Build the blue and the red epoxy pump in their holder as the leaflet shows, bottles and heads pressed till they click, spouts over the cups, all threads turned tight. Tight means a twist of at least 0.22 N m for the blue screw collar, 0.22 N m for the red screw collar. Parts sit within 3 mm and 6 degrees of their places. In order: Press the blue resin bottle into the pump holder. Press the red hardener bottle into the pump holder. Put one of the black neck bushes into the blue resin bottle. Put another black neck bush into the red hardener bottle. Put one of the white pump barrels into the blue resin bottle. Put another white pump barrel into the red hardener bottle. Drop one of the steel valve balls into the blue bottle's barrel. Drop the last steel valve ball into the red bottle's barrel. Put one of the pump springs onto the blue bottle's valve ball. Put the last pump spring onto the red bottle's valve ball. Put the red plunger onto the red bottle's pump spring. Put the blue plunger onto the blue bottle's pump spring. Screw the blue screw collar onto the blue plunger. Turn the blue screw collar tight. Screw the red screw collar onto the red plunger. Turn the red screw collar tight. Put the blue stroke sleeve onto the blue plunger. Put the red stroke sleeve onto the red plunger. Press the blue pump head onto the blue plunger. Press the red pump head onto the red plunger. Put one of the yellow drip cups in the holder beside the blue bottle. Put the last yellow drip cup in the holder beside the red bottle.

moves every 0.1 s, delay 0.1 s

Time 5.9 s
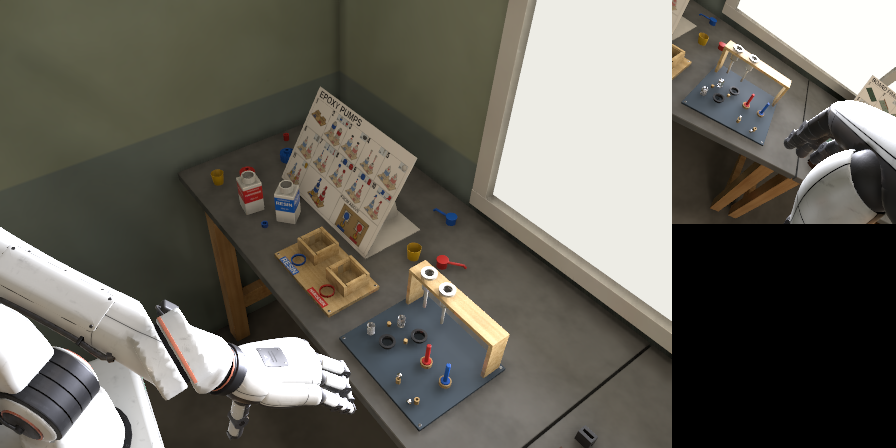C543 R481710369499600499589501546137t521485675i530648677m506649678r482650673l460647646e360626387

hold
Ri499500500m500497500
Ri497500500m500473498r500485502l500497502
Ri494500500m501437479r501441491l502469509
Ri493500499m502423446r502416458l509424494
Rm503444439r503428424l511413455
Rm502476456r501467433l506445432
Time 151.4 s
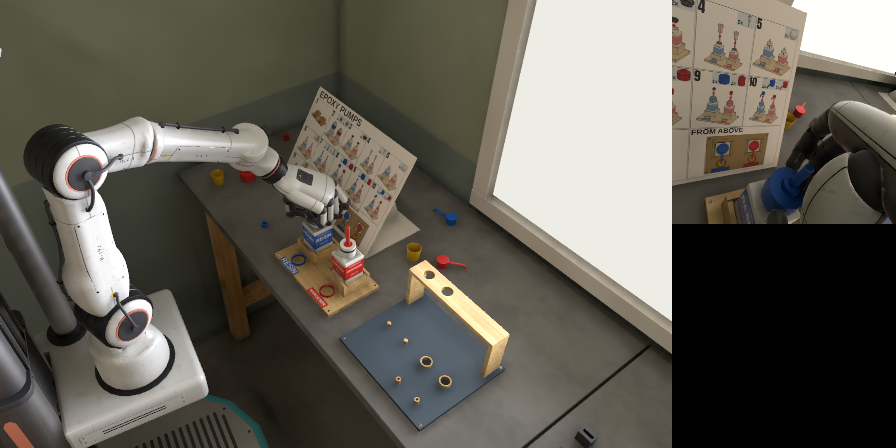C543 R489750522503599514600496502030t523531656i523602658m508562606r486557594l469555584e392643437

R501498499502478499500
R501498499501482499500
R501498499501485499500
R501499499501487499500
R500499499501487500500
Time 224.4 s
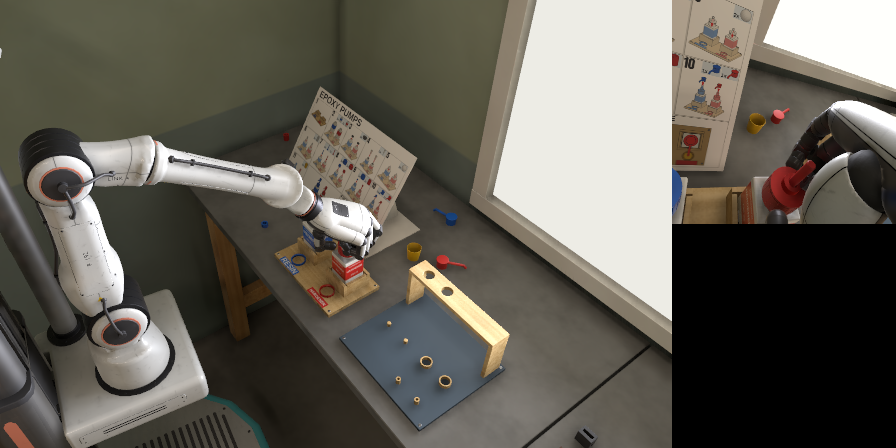C543 R507751496502599513599496512030t523531656i523602658m509562605r486557594l470556585e391643436

R501499499501489500500
R501499499501490500500
R500499499501489500500
R500499500501488500500
R500499500501488500500
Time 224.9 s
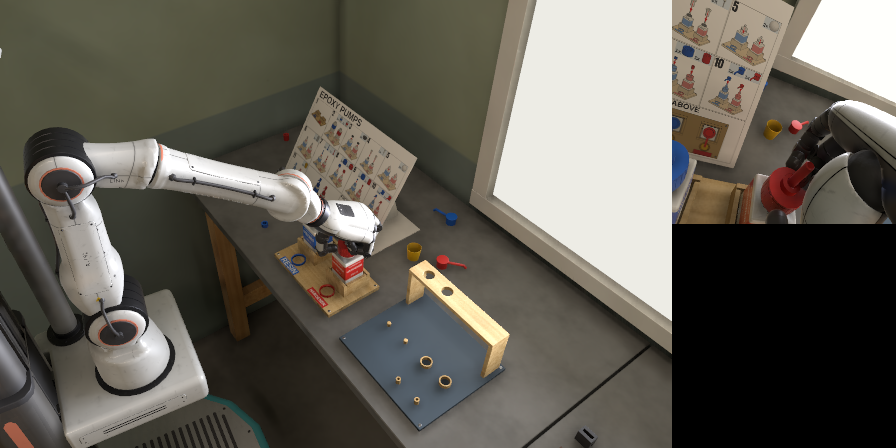C543 R507751495499599513593496535030t523531656i523602658m509562605r486557594l470556585e393643437

R500499500501487500500
R500499499501485500500
R500499499501483500500
R500500500500479500500
R501500500500476500500
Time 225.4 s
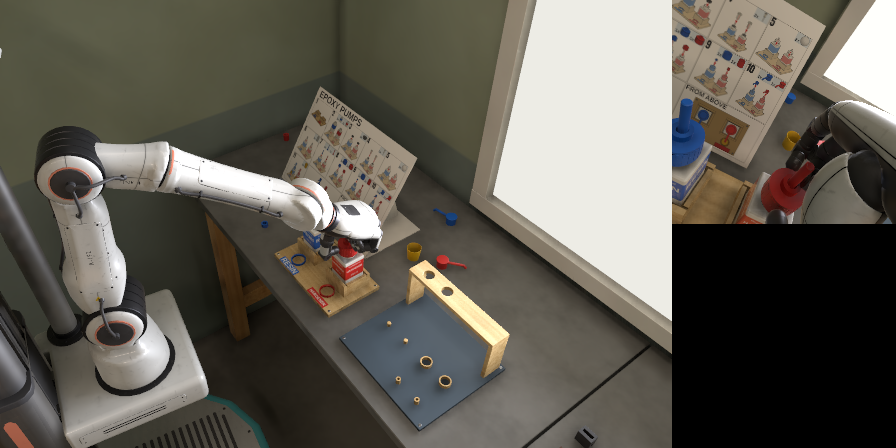C543 R507750496495599513579496561030t523531656i523602658m509562605r486557594l470556585e399644438

R501500500501472500500
R500499499501467500500
R500500499501462501500
R500501500500458501500
R500501500500456501500
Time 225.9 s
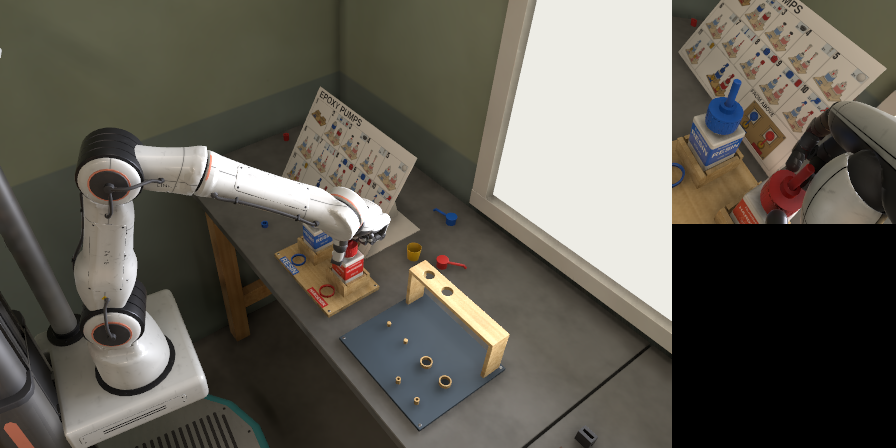C543 R507750496490599509537495593030t523531656i523602658m509562605r486557594l470556585e414647440

R499500500500456502500
R499501500499463502500
R499501500499474502500
R498500499499485502500
R499500498499494502500
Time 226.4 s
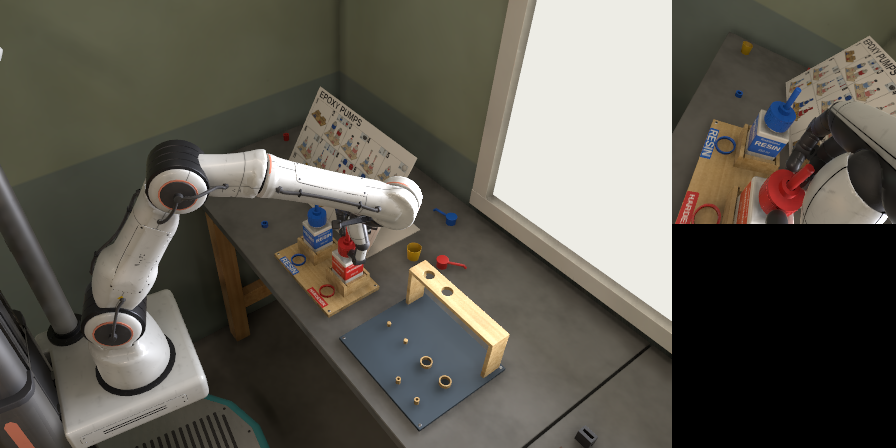C543 R507750496487599501465495594030t523531656i523602658m509562605r486557594l470556585e437657446

hold
hold
hold
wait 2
R498500500
hold
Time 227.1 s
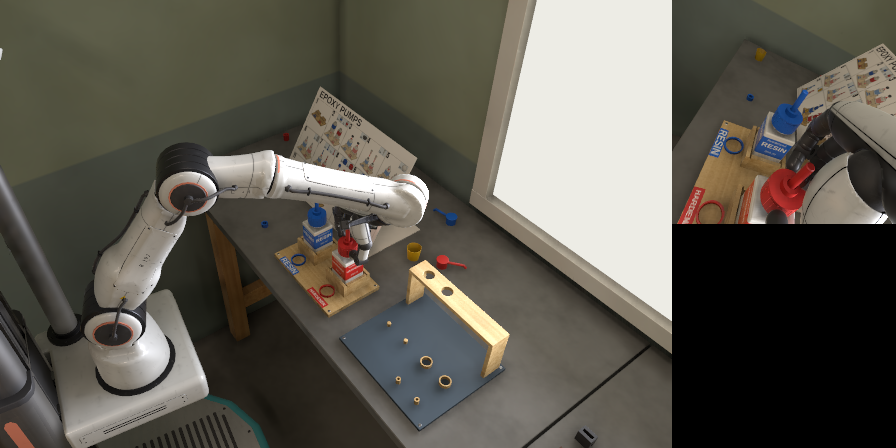C543 R507750496485599499462495593030t523531656i523602658m509562605r486557594l470556585e438658446

hold
hold
Rt501504499i501496498
Rt501505499i501495498
hold
Rt500498500i500495500
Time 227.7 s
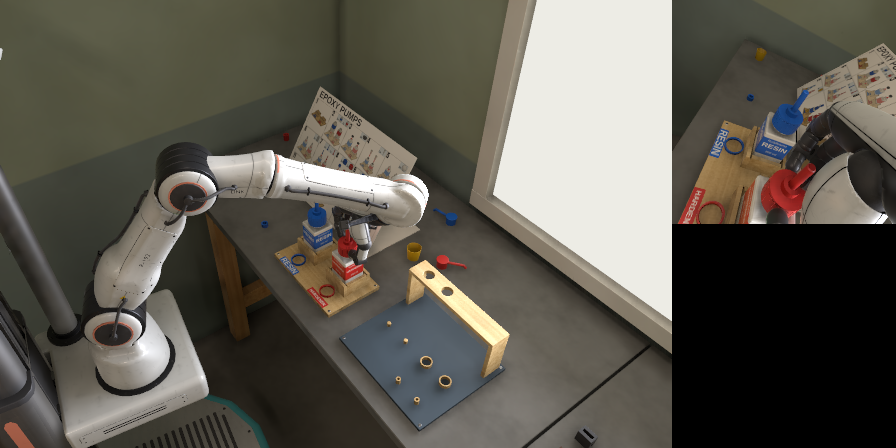C543 R507751496485599499462495593026t523533656i524599657m509562605r486557594l470556585e438658446

Rt500499500i500498499
Rt500508498i501491496m500500497r500501497l500500498
Rt501518495i502485493m500499495r500500496l501500496
Rt502521494i503482493r500500496
R499498499500503500500i503483493m500500495r500500496l501501496
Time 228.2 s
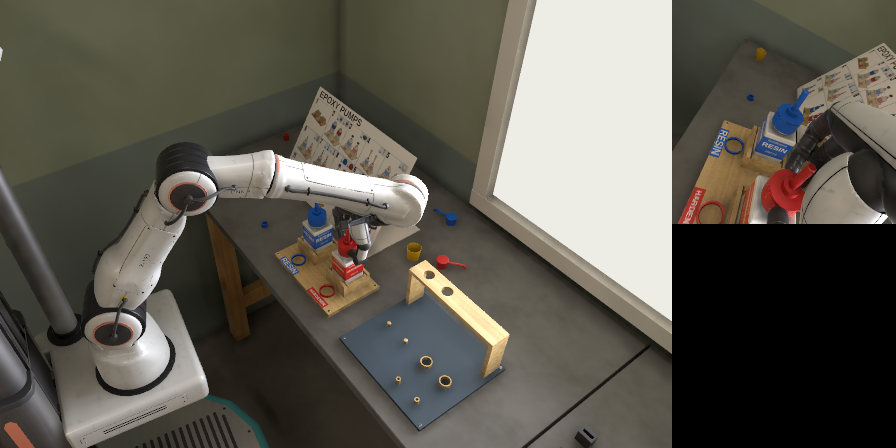C543 R507751496485599499463495593023t523534655i524596656m509561601r486557590l470556581e438658446

R499498499500512500500t502521492i503480493m500500495r500500496l501501496
R500498499501523500500r500500496
R500498499501534499500m500500496r500501496l500501497
R500499499501542499500m500500496r499501496l500501497
R499499498501544499500
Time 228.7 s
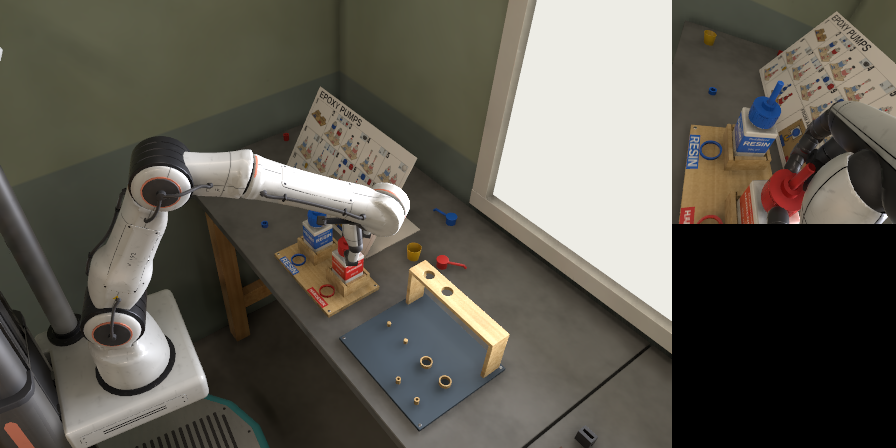C543 R507751496486599504502496600023t523534656i524595656m509561595r486558585l470557577e429652443

R499499498500544499500m500501496r499501497l500501497
R499498498500541499500
R499498498500536498500
R499499498500531498500t504522491m500502498r500502498l500501499
R499499498500527498500
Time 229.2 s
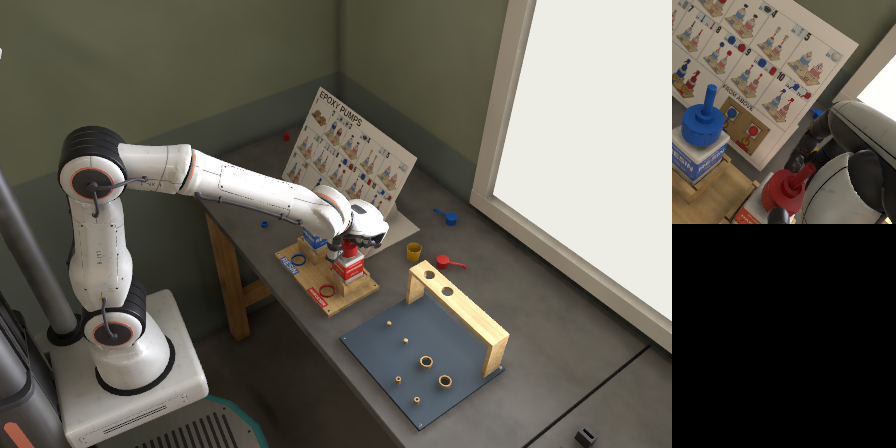C543 R507751496493599513574496568024t522534655i524595656m509563590r486559581l469559573e401644438

R499499499499523498500
R499499499499519499500
R499499499500516499500
R499499499500514499500
R499499499499513499500
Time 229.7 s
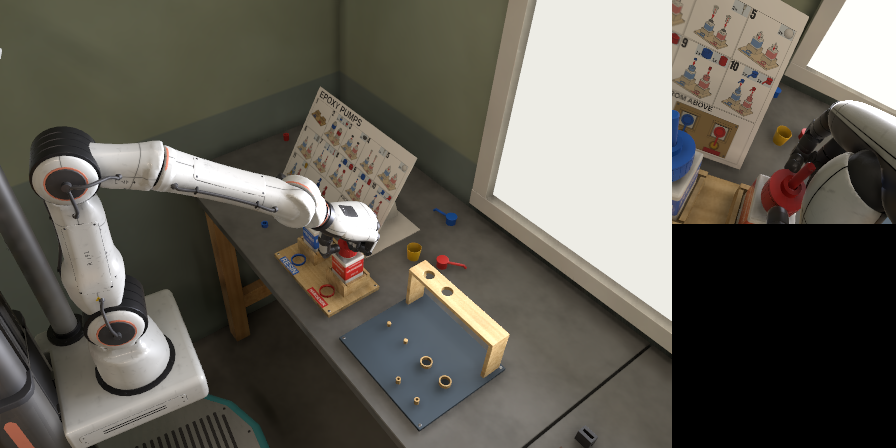C543 R508751496499599515592495540024t523534655i524595656m509564589r486560580l469560573e394643437

R499499499499512500500
R499499499500510500500
R499499499500510500500
R499499499499511499500
R499499499499511499500
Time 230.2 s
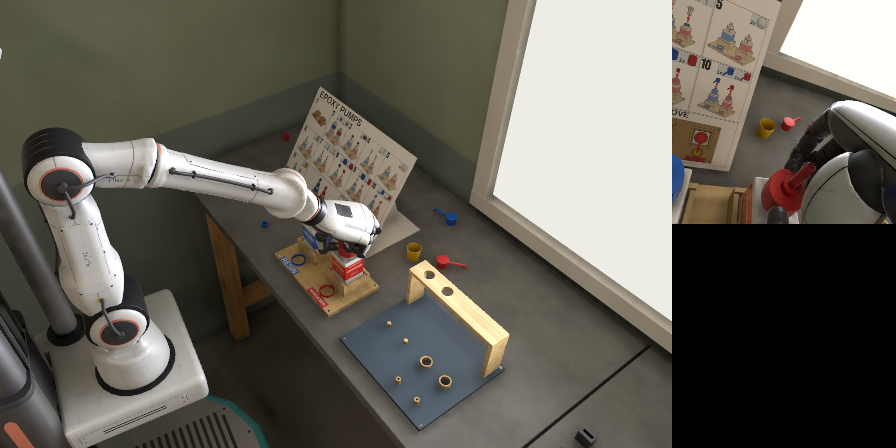C543 R508751496503599514598495517024t523534655i524595656m509564589r486560580l469560573e391643436

R499499499500512500500
R498499499500514500500
R498499499500516500500
R498499499499520500500
R498499499499526500500
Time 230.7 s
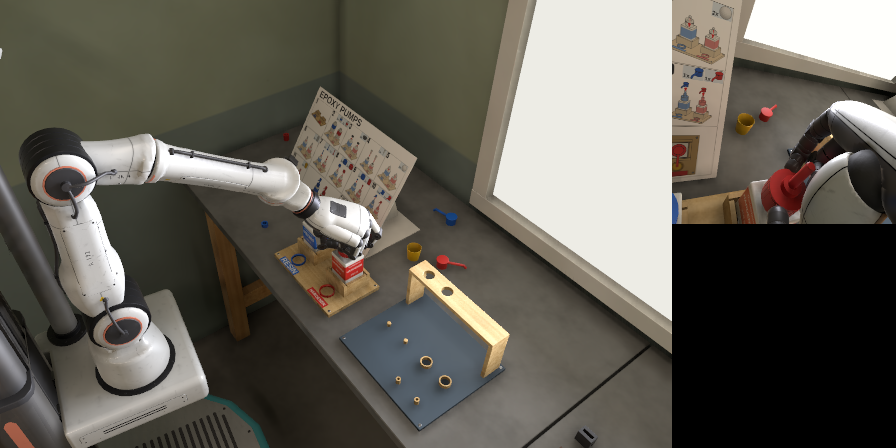C543 R508751496506599513599495489024t523535655i524595656m509564589r486560580l469560573e392643437

R498499499500533500500
R498499499500538500500
R498499499499540500500
R498499500499542501500
R498500500499544501500
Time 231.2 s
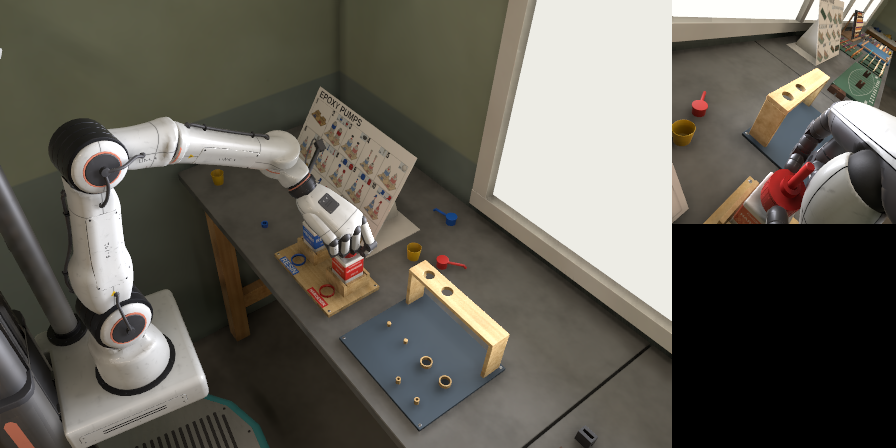C543 R508751495515599506568494427024t524534656i524595656m509564589r486560580l469560573e404645449

R498500500499546501500
R498500500500546501500
R499500500500545502500
R499500500500541502500
R499500500500532501500
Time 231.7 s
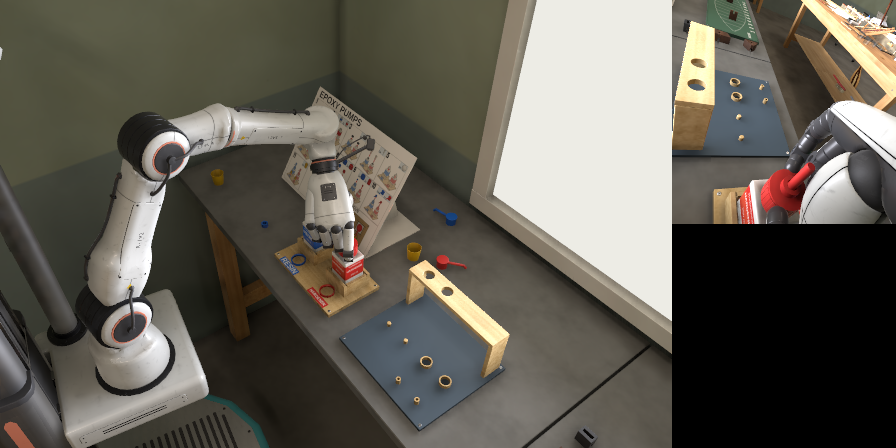C543 R508751495514599493490494401024t523534656i524595656m509564589r486560580l469560573e425656467

R498500500500521501500
R498500500501510501500
R499499499501503501500
R499499499
hold
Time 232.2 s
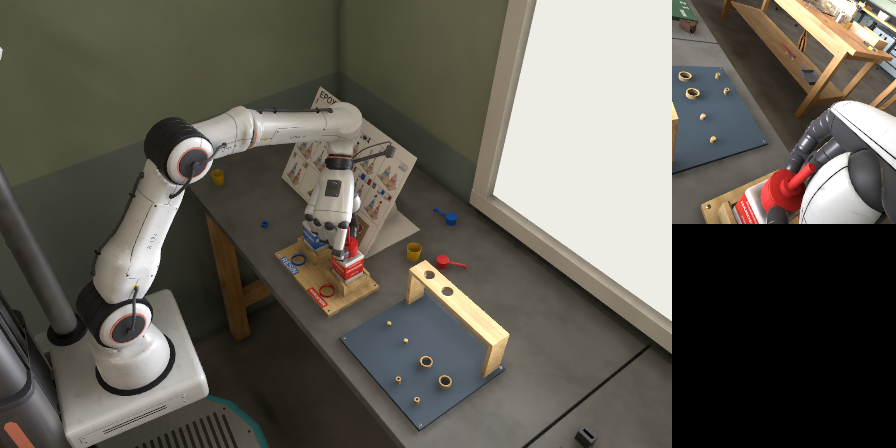C543 R508751495512599491471494405024t524534655i524595656m509564589r486560580l469560573e430660469

R499499499500501500500t502518493i503484494m500500499r499502498l500500499
R499499500500506500500t501514495i502488496m500501497l500501498
R499499500500511500500t501510496i501492497m500501498
R499499499500514500500i501491497m500500499
R499499499500514500500t501512495i501489496m500499502l501499501
R499499500500514500500i502489496r500500501
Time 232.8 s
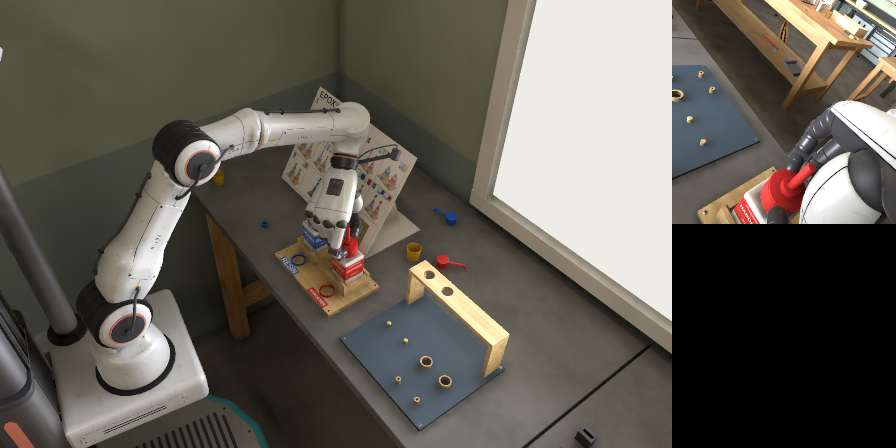C543 R508751495510599488455494411025t523534655i524595656m509565587r485562578l468561571e435664471

R499499500500514500500
R499499499501514500500t501511496i501491497
R499499499501514500500t501512496i501490496
R499499500500514500500t502511497i501491497
R499499500500514500500
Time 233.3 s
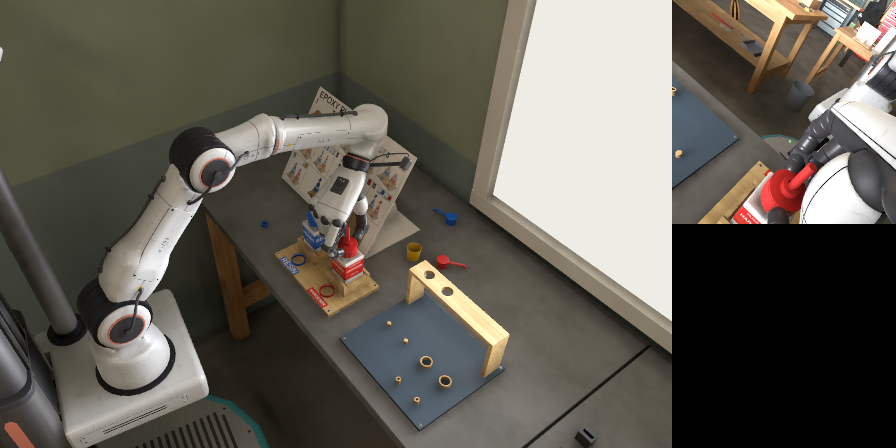C543 R508751495507599486435494424025t523534655i524595656m509564588r485561579l468560572e439667472

R499499500500514500500t502512496i501490497
R499499499500514500500t503515495i502488496
R499499499501514500500t503517495i502486495
R499499499501514500500t504519494i503485494
R499499499500515500500t505521493i503483493
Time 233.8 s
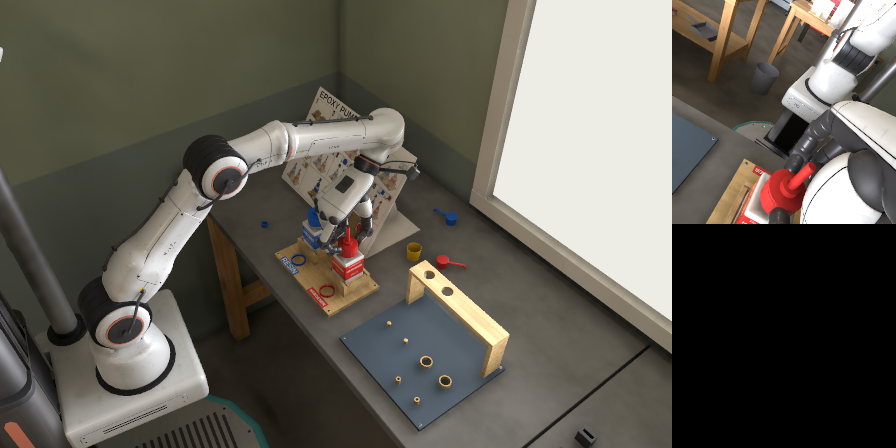C543 R507751495503599485416494446024t521534655i524594656m509564588r485561579l468560572e446672471

R499499499500515500500t506522492i503482492
R499499499500514500500
R499499499500513500500
R499499499500510500500
R499499499500507500500
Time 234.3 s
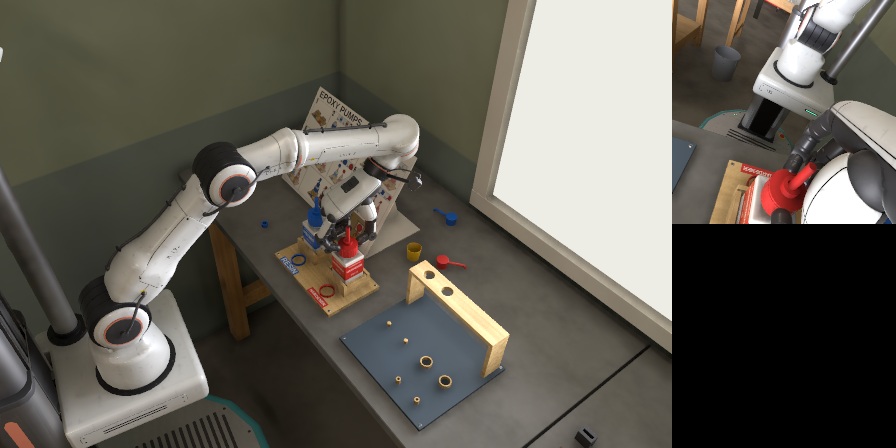C543 R507751495499599484406494468024t519534655i525594656m509564588r485561579l468560572e449674469

R499499499500506500500
R499499499500498500500
Rt510522492
hold
hold
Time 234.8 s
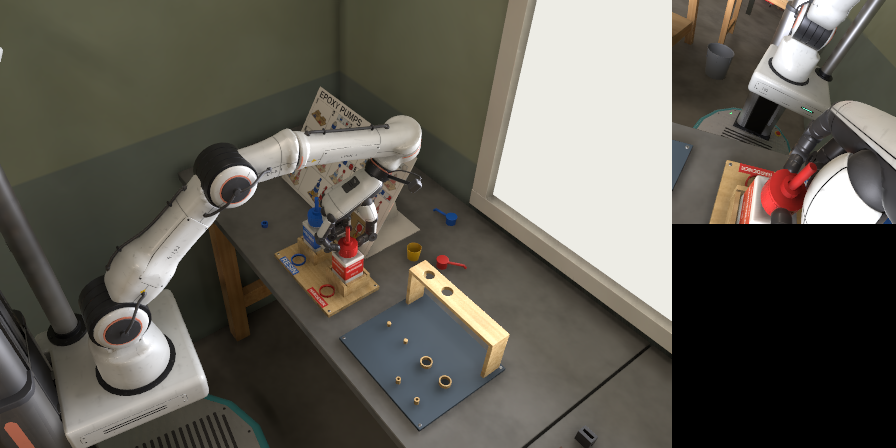C543 R507751495499599484406494468024t520534655i525594656m509564588r485561579l468560572e449674469

hold
hold
hold
hold
Rt510522492
